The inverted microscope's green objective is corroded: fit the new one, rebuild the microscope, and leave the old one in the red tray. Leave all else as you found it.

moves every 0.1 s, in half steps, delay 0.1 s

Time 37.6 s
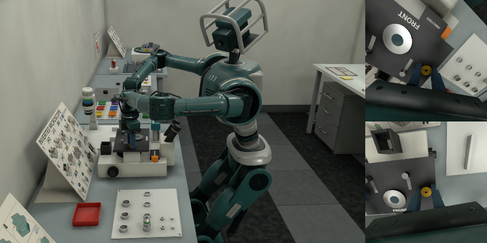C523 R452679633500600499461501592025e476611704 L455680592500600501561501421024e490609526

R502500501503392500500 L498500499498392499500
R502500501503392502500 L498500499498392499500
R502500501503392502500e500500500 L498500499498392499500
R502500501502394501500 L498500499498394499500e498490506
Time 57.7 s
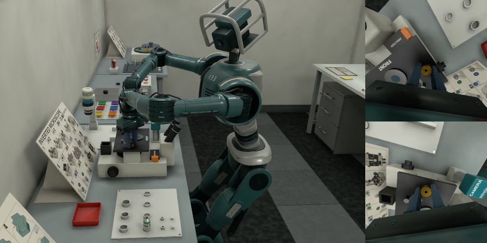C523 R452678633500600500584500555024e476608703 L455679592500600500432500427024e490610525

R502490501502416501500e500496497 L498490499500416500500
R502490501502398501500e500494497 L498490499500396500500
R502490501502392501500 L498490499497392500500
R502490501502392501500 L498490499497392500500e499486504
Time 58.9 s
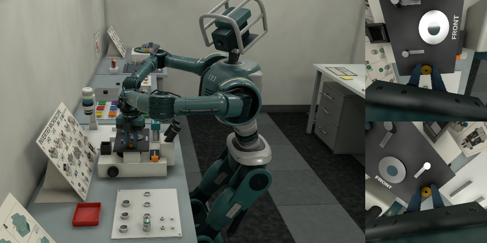C523 R452678633501600499401501515024e476610704 L455679592500600501600500509024e490608526

R502490501503394502500e500500500 L497490500497394500500
R502490501502394504500e502498504 L497490500499396502500
R502490501500392503500e502498504 L497490500500394500500
R502490501502392501500e500498500 L497490500500394500500
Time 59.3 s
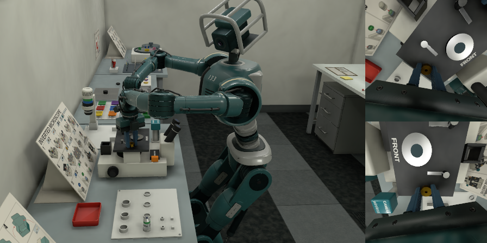C523 R452678633501600500415500448024e476611704 L455679592501600500570499571024e490606526

R502492501502394501500e500498500 L497490500499394502500
R502492501500394503500e502496504 L497490500499394502500
R500492503500392503500 L497490500499394502500
R500492503500392503500 L497490500499394502500e502486501
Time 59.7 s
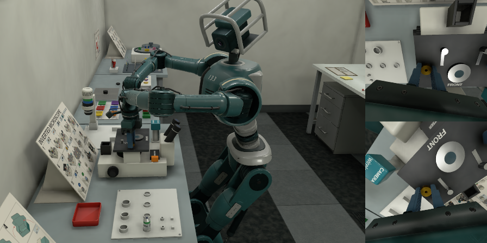C523 R452678633501600500478500403024e476612704 L455679592501600501498499600024e490605527

R502492501502392501500 L497490500497394500500e499482507
R502492501502392501500 L497492500498392499500e499484507
R502492501500394503500 L497492500499394502500
R502492501500394503500 L498496499499394502500
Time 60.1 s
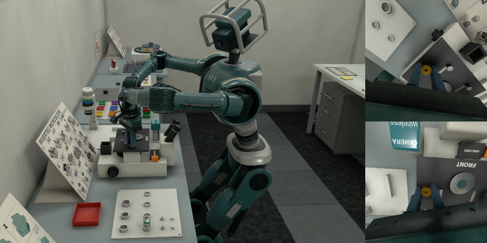C523 R452677633500600500554500416024e476612704 L455678592500600500427500568024e490602528

R500496500502400501500 L500498500500400500500
R500500500501438498500 L500500500500438500500
R500500500500478500500
hold
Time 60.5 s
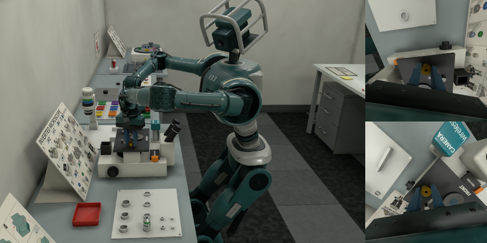C523 R452677633500600500587500451024e476613704 L455678592500600500404500527024e490601527

L500500500500500500500
R500496500 L500496500
R500480500 L500480500
R501464506500504500500e504476505 L502464497500506500500e507476498
R506462528500526500500e511474521 L514462478500528500500
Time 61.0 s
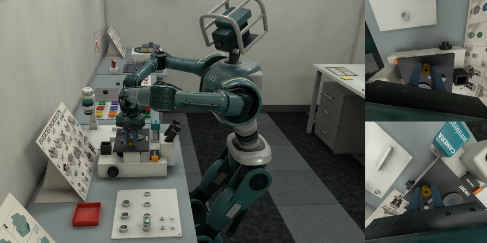C523 R452674633500600500587500451024e477611705 L454675592500600501404500527024e491599527

R511470551500552500500e523480546 L529472456500554500500
R516486568498570499500 L535484441500572500500
R517500579498582499500 L540494435500584500500
R518512578501584498500 L542504436500586500500e545510439
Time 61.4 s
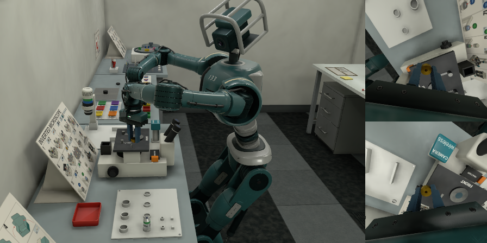C523 R455669645500600499559500420024e484609718 L460670582500600500424499565024e499598515

R518522572501586498500 L541512438500586500500e546512444
R519536560500586500500 L537522445500588500500e542516452
R518552552498584499500 L536534454500586500500e538524458
R518564542498584499500 L532544462500586500500e531528466
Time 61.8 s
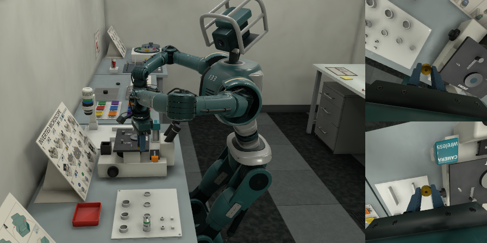C523 R459676660500600500498500400024e492612729 L469673569499600500480499598024e509602504

R519574535500584500500 L532554469500586500500e525528474
R518578532500584500500 L531562473500586500500e520526480
R517578531500584500500 L530566475500586500500e517526485
R518580532500586500500 L531568476500586500500e517530485
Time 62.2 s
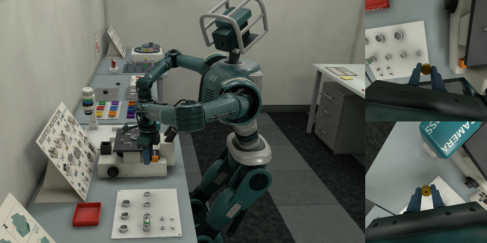C523 R463692668500600500439500421024e496619733 L476686562500600501543499590024e513608499

R517580531500582500500 L530568478500588500500e515528487
R513574523500558500500e508524503 L528566476500586500500e513520490
R507568513500532500500 L527566478500582500500
R502550504499514502500 L521568483500560500500
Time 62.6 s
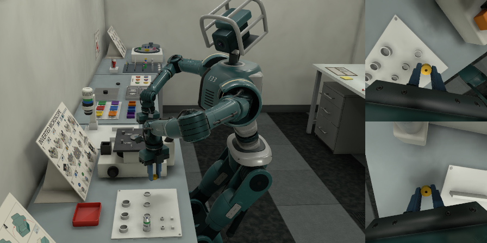C523 R466709673500600500408501461024e498625734 L483700557501600500589499545024e516614496

R502536501 L514570488500538500500
R500516500500500500500 L505552494500518500500e501534498
L500532497499506502500e503532500
L500516500e501512498
